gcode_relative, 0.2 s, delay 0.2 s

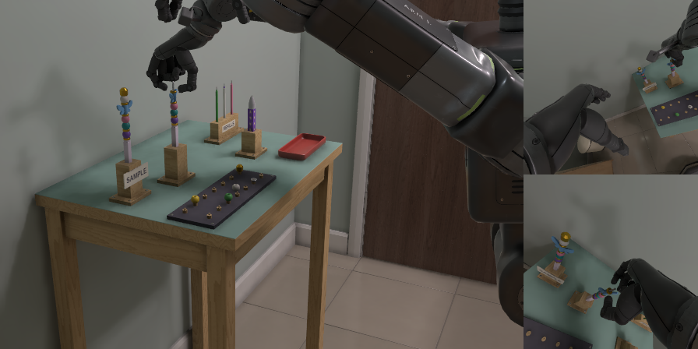R 667 -198 181, 0 0 -100, 99 -17 0, 14, tips 17 26 107, 18 67 108, 6 44 74, -10 41 63, -21 39 58. L 502 54 377, 0 0 -100, -100 0 0, 96, tips 15 12 123, 21 -106 124, 4 -106 125, -13 -107 122, -28 -104 102. Camera 155 1012 507, 24 -90 -36, -96 -26 1

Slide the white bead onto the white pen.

T1 G91 G1 X-1.8 Y0.5 Z12.5
